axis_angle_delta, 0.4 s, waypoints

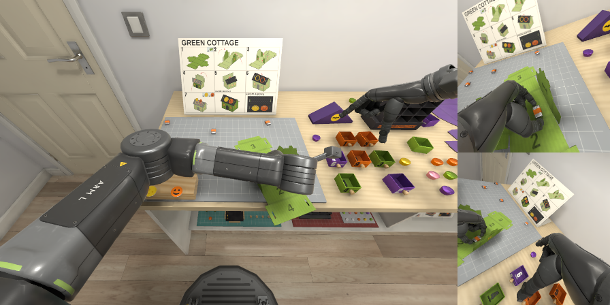R 473 -366 181, -7 13 -99, 87 49 0, 72, tips 15 -12 123, 15 106 124, 6 44 75, -10 40 66, -21 39 60. L 421 -164 24, 9 -26 -96, -94 -33 0, 19, tips 16 -22 124, 15 -68 125, 6 -44 67, -10 -42 59, -21 -40 53. Base. Head 0 45. Camera 108 -3 493, 65 0 -76, 0 -100 0

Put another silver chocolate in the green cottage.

right position: 0.0 0.0 0.0; gripper: 7.2; thumb: 0.0 0.0 0.1; index: 0.0 0.0 0.0; middle: 0.0 0.0 0.0; ring: 0.0 0.0 0.0; little: 0.0 0.0 0.0
left position: 0.1 0.1 1.3; gripper: 2.3; thumb: 0.0 0.2 0.0; index: 0.0 -0.2 0.0; middle: 0.0 0.0 0.0; ring: 0.0 0.0 0.0; little: 0.0 0.0 0.0
base: 0.0 0.0 0.0
head: 0.1 0.0
